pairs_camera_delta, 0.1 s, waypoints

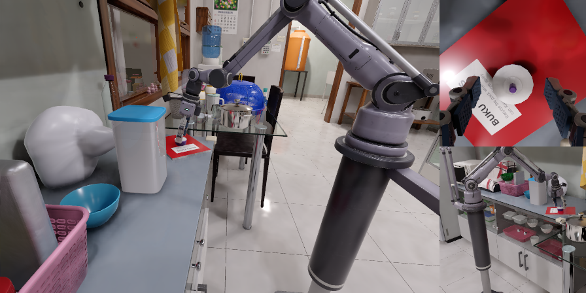R -152 -43 834, -30 87 39, 5 -39 92, 72. Camera 342, 6 -92 -39

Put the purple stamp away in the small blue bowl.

position x=+5 y=-18 z=-8 rotation rx=-0.2 ry=-0.3 rz=-0.3
